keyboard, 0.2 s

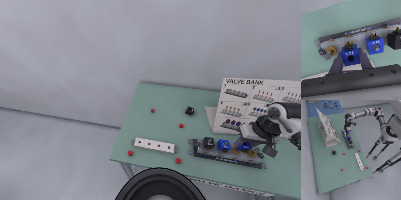R 396 508 219, -1 100 0, -98 -1 19, 38. Base. Camera 614, 0 72 69, 100 0 0

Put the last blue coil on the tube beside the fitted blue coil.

> f4 x10
